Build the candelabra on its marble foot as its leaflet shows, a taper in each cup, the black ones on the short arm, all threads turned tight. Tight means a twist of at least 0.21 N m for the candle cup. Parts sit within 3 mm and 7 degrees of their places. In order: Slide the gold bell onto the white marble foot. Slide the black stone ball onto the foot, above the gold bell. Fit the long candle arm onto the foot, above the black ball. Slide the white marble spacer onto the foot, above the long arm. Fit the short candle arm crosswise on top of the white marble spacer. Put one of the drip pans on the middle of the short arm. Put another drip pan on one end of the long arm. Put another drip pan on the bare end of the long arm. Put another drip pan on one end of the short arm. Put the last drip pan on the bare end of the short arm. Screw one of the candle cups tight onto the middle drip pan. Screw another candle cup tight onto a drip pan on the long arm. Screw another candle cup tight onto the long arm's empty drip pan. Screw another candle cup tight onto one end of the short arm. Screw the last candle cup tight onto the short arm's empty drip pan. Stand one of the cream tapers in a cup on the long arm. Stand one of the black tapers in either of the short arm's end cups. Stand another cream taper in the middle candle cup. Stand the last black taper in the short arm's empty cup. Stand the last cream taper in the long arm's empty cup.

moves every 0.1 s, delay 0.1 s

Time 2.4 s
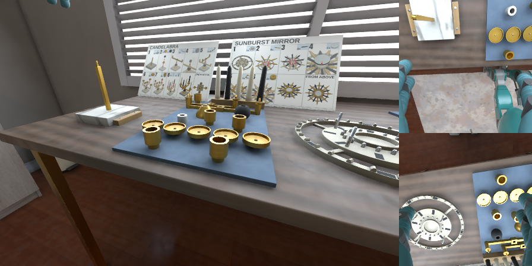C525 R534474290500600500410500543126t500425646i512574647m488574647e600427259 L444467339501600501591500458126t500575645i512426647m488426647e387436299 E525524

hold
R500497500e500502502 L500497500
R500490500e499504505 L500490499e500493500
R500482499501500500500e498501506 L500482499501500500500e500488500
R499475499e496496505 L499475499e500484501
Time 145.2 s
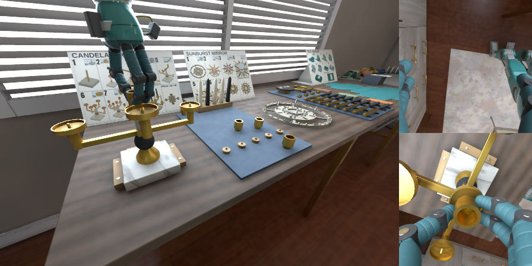C530 R468523327500600501575500434022t500481645i512520646m488519646e542471326 L389471185499600501583500556126t500575645i512426647m488426647e421433120 E466530

R500499500500555500500m500476490
R500499500500555500500
R500499500500555500500
R500499500500555500500e501500500
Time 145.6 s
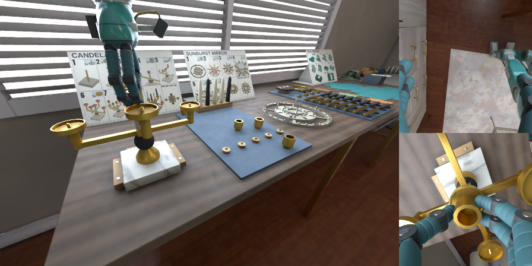C530 R468523327501600500503500400021t500481645i512520646m488519646e541471326 L389470185499600501583500556126t500575645i512426647m488426647e421433120 E466530

R500499500500555500500
R500499500500555500500
R500499500500556500500
R500499500500556500500
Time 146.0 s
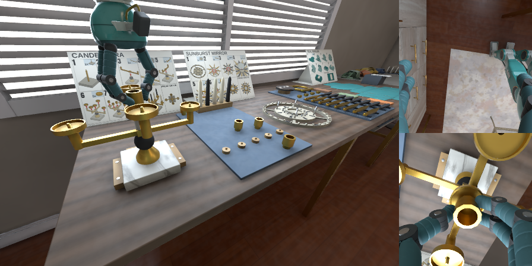C530 R469523327501600499429500430021t500481645i512520646m488519646e542472326 L389470185499600501583500556126t500575645i512426647m488426647e421433120 E466530

R499499500500555500500e501499500
R499499500501555500500
R499499500501555500500
R499499500500555500500
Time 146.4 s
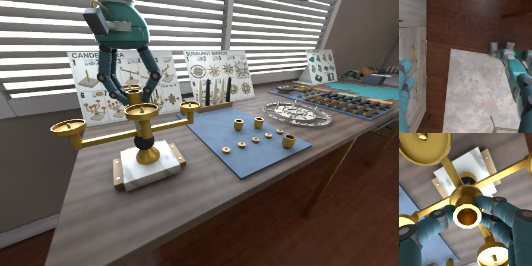C530 R469523327500600499400501505021t500481645i512519646m488519646e542473326 L389470185499600501583500556126t500575645i512426647m488426647e421433120 E466530

R499499500500555500500
R499499500500556500500
R499499500500555500500e501500500
R499499501500555500500
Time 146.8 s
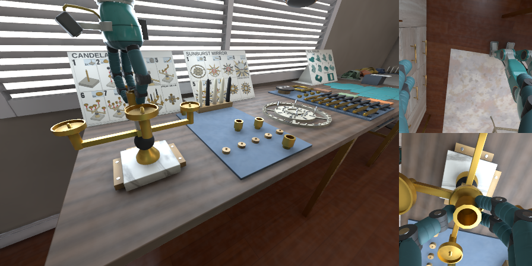C530 R469523327500600499436501577021t500481645i512519646m488519646e542475326 L389471185499600501583500556126t500575645i512426647m488426647e421433120 E466530

R499499501500555500500
R499499501500555500500
R499499501500556500500
R499499501500555500500e499501500
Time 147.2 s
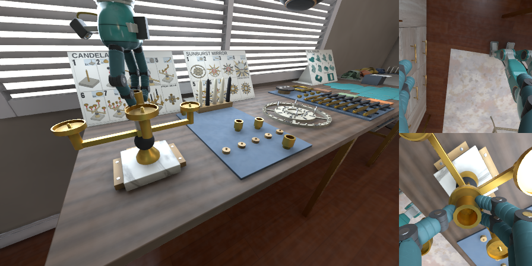C530 R468523326499600500513501599021t500481645i512519646m488519646e542476326 L389471185499600501583500556126t500575645i512426647m488426647e421433120 E466530

R499499501500555500500
R499499501500555500500
R500499501500550500500
R500499501500531500500
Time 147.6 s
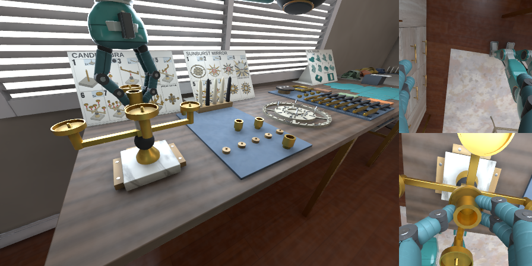C530 R468523327499600500582500557021t500481645i512519646m488519646e542477326 L389470185499600501583500556126t500575645i512426647m488426647e421433120 E466530

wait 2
R500499500500500500500
hold
Rt500523490i500483494m500482493
R500499500500497500500t500508497i500494498m500493498
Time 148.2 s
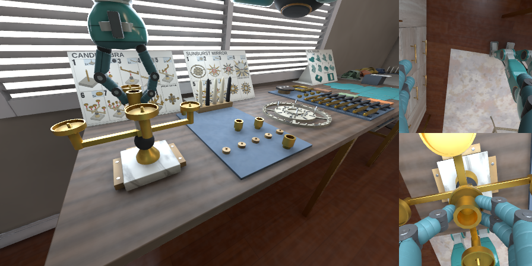C530 R468523327500600501594500533021t500481645i512519646m488519646e541478325 L389470185499600501583500556126t500575645i512426647m488426647e421433120 E466530

R500499500500494500500t500499500i500501500m500501500
R500499500500490500500t500498500i500502500m500502500
R500500500500486500500t500497500i500503500m500503500
R501500500500478500500t500497500i500503500m500504500
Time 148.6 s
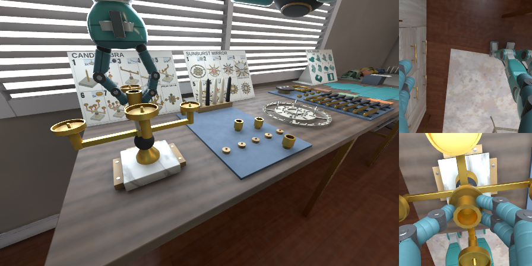C530 R468523327500600501591500541025t500479645i512522646m488521647e541478325 L389470185499600501583500556126t500575645i512426647m488426647e421433120 E466530

R501500499500468500500t500494500i500505500m500506500e503495501
R501500499500457500500i500503500
R500500499500450500500i500502500m500503500
R500500500500446500500i500501500
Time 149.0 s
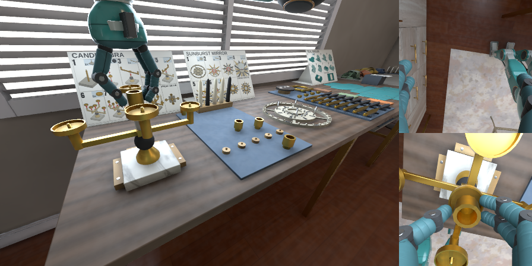C530 R468523326499600500563500578036t500473645i512526646m488526647e542476326 L389471185499600501583500556126t500575645i512426647m488426647e421433120 E466530

R501500500500445500500
R501500500500445500500
R501500500500444500500e502494501
R501500501500445500500
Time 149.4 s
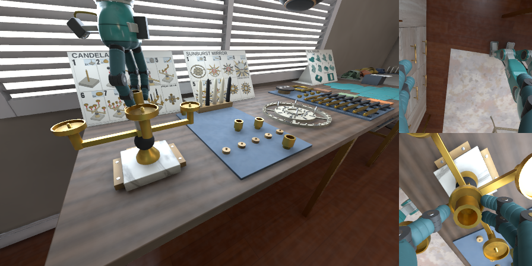C530 R469523326500600500486500599038t500472645i512527646m488527647e542476326 L389471185499600501583500556126t500575645i512426647m488426647e421433120 E466530

R501500501500445500500
R500500500500445500500
R500499501500445500500
R500500501500445500500
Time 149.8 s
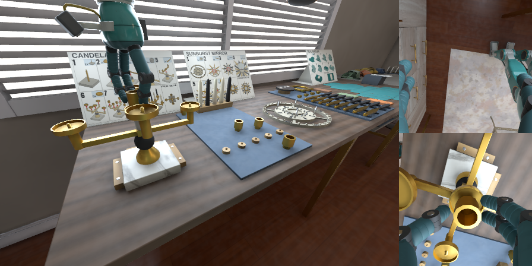C530 R469523327500600500418500557038t500472645i512527646m488527647e543474326 L389471185499600501583500556126t500575645i512426647m488426647e421433120 E466530

R500500501500445500500e500495501
R500500500500445500500
R500499501500445500500
R500500501500444500500
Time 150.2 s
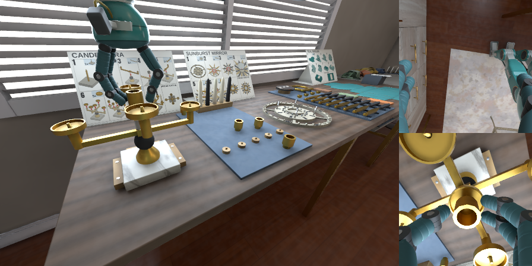C530 R469523327500600499402500478038t500472645i512527646m488527647e542472326 L389470185499600501583500556126t500575645i512426647m488426647e421433120 E466530

R500500500500445500500
R499500500500445500500
R499500500500445500500e499495500
R499500500500445500500
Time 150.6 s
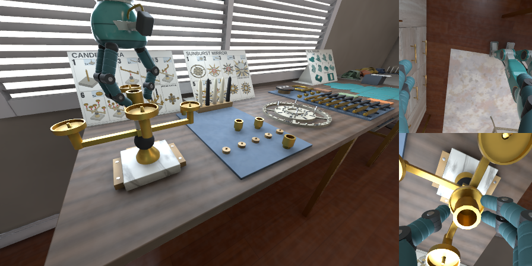C530 R469523327501600500450500413038t500472645i512527646m488527647e542472326 L389470185499600501583500556126t500575645i512426647m488426647e421432120 E466530

R499499500500445500500
R499500500500445500500
R500500500500445500500
R500500499500444501500e501496500
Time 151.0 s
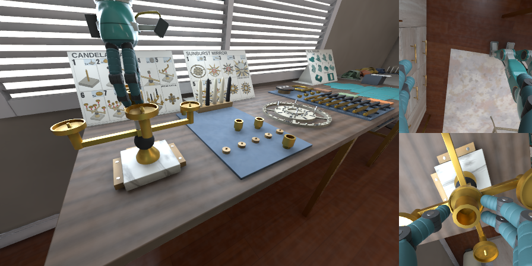C530 R468523327501600500530500405038t500472645i512527646m488527647e542471326 L389470185499600501583500556126t500575645i512426647m488426647e421433120 E466530

R500500499500445501500
R499500500501448500500
R500501500501454500500
R500500500500472500500
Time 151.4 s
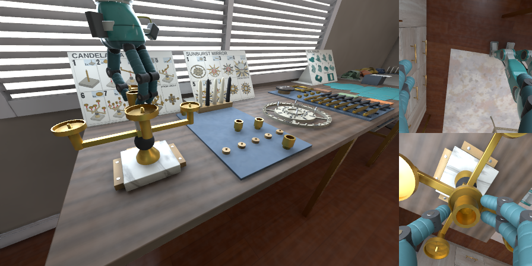C530 R468523327500600501590500456038t500472645i512527646m488527647e542470326 L389471185499600501583500556126t500575645i512426647m488426647e420433120 E466530

R500500500500490500500
hold
hold
R500500500500505500500t500508500i500492500m500492500
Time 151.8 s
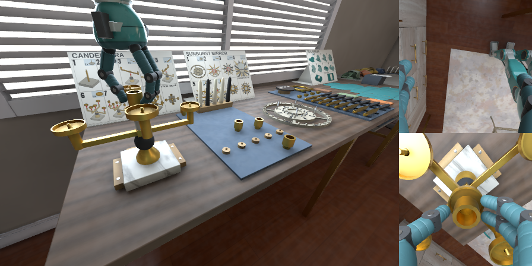C530 R468523327500600501598500480038t500472645i512527646m488527647e542470326 L389471185499600501583500556126t500575645i512426647m488426647e421433120 E466530

R500500500500511500500t500511500i500489500m500488500
R500500500500514500500t500511500i500488500m500488500
R500500500500515500500t500502499i500498499m500498499
R500500500499522500500t500513494i500491496m500491496
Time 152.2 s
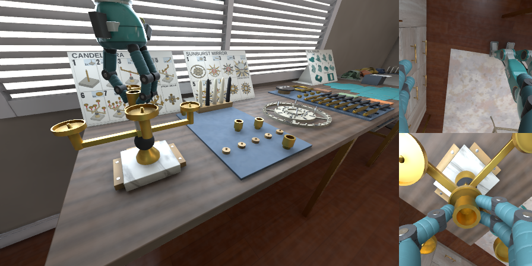C530 R468523327500600501595500467024t500479646i512520647m488520647e542470326 L389471185499600501583500556126t500575645i512426647m488426647e421433120 E466530

R500500500499532500500t500525488i500482492m500482492
R500500500500543500500t500530484i500478490m500478490e500498501
R501499500500551500500t500528485i500479491m500479491
R501499500500554500500t500529485i500477490m500477490
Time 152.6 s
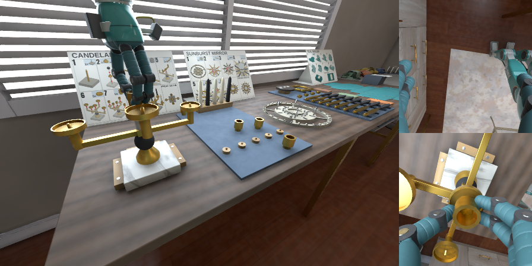C530 R468523327500600501570500428021t500480645i512519646m488519646e542470326 L389471185499600501583500556126t500575645i512426647m488426647e421433120 E466530

R501499500500555500500i500477491m500478491
R501499499500555500500
R501499499500555500500
R501499499500555500500e500499500
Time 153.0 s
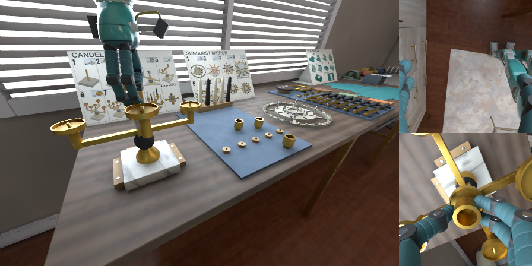C530 R468523327500600500495500400021t500480644i512519646m488519646e542471326 L389470185499600501583500556126t500575645i512426647m488426647e421432120 E466530

R501499498500555500500
R501499498500555500500
R500499498499556500500
R500499498500555500500
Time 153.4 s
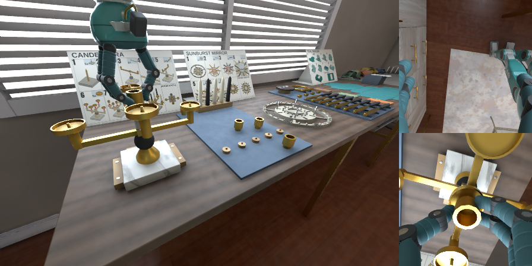C530 R469523327500600500423500436021t500480644i512519646m488519646e542472326 L389470185499600501583500556126t500575645i512426647m488426647e421432120 E466530

R500499498500555499500e499500500
R499499498500555500500
R499499498500555500500
R499499498500555500500
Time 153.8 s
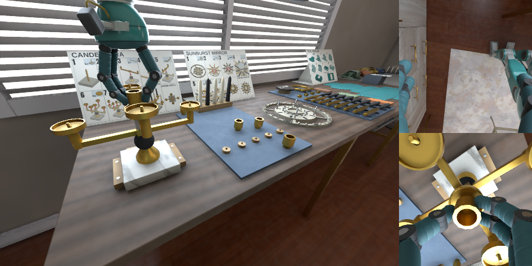C530 R469523327500600500401500513021t500480644i512519646m488519646e542473326 L389470185499600501583500556126t500575645i512426647m488426647e421432120 E466530

R499499498499553500500
R499499499500545500500e500499499
R499499499500535500500
R499499499500527500500
